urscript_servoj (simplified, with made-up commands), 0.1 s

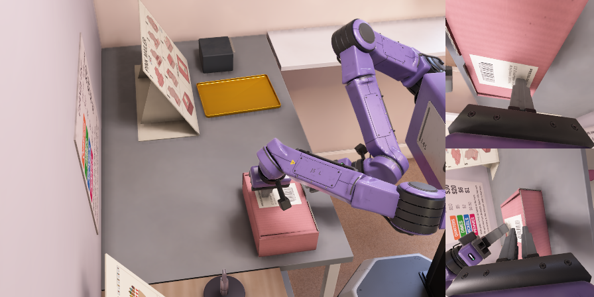R joints 125 0 65 118 -71 -116 73, 444 -5 103, 78 -32 -54, -57 -2 -82, 13. L joints 114 17 62 76 -27 -71 -24, 568 -11 90, 1 -38 -93, 100 2 0, 0. Torso joints 626. Camera 805 991 1186, -9 -73 -68, -99 13 0
right: servoj([2.1850, -0.0048, 1.1333, 2.0562, -1.2318, -2.0214, 1.2657])
right: rq_move(219)
left: servoj([1.9850, 0.2925, 1.0854, 1.3278, -0.4786, -1.2349, -0.4255])
left: rq_move(255)
set_torso([0.626])

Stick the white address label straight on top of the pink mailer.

right: servoj([2.2170, 0.0650, 1.1312, 2.1198, -1.2387, -2.0138, 1.2499])
left: servoj([1.9973, 0.2911, 1.0895, 1.3207, -0.4604, -1.2580, -0.4207])
left: rq_move(254)
